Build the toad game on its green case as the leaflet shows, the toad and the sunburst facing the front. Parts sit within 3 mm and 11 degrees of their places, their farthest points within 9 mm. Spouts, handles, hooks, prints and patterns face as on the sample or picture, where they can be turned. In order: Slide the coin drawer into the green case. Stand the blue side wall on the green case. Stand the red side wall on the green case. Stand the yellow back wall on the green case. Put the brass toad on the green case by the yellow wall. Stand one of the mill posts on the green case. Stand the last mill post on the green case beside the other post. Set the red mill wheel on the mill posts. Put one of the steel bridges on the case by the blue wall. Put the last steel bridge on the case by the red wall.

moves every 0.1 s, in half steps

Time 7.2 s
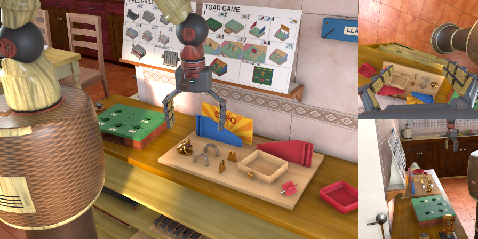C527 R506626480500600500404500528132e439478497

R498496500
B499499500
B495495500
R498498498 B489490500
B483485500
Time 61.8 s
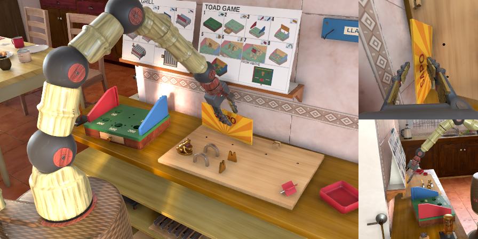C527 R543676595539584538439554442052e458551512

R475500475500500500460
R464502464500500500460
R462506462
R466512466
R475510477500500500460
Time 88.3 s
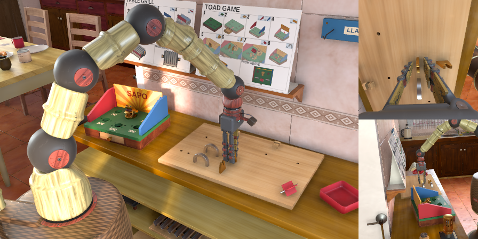C527 R540694549500600500442501418033e473557504

hold
hold
hold
hold
R498498498
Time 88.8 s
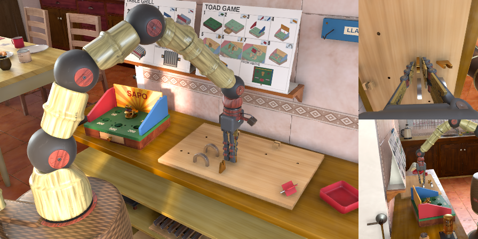C527 R540694549500600500442500418022e473557504

hold
hold
hold
hold
hold
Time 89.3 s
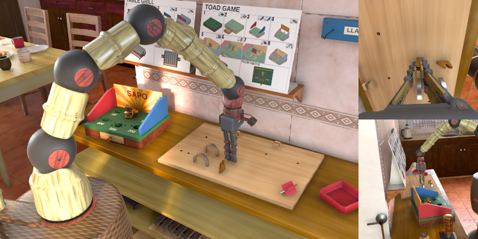C527 R540694549500600500442500418008e473557504

hold
hold
R498484500
R496470500
R494448502
R484432503500504500500
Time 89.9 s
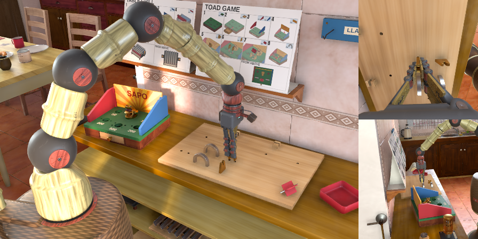C527 R540691549500600500442500418008e471554503

R463424516500514500500
R441430527500524500500
R420442536500532500500
R410452539500534502500
R406460541500536502500
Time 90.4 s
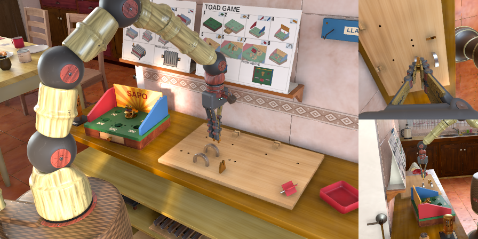C527 R523673557501600501425501433008e456543502

R404466541500536502500
R402470541500536502500
R402472543500536502500
R402474543500536502500
R400476543500536502500
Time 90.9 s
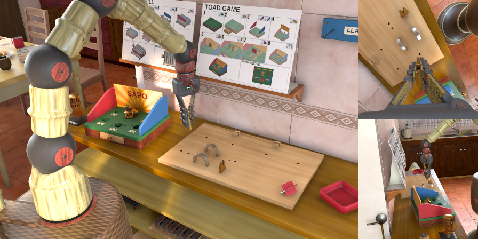C527 R497666568501600500407501462008e441537503

R400478545502536502500
R400482545502536502500
R401484547502536502500
R401488547500536502500
R401490549500536502500
